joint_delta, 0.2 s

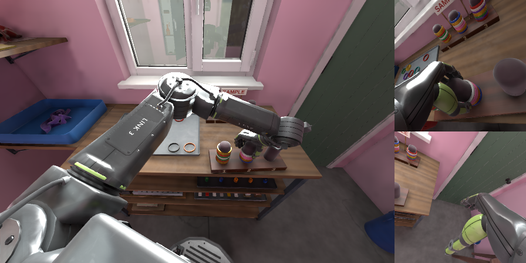R joints 117 69 -73 96 87 -98 26, 450 -385 354, 0 0 -100, 100 0 0, 96, tips 15 -12 123, 21 106 124, 4 106 125, -13 107 122, -28 104 102. L joints 101 -1 -107 83 -107 95 -56, 504 -32 81, -1 0 -100, -76 -65 1, 52, tips 16 -11 124, 21 -79 125, 4 -78 125, -12 -72 122, -28 -73 109. Torso joints 316. Base. Head 23 43. Camera 99 29 510, 67 29 -68, 39 -92 0

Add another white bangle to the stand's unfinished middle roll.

L499500499499499499500485t500494500i499504500m500503500r500499500l500500500 B500500500
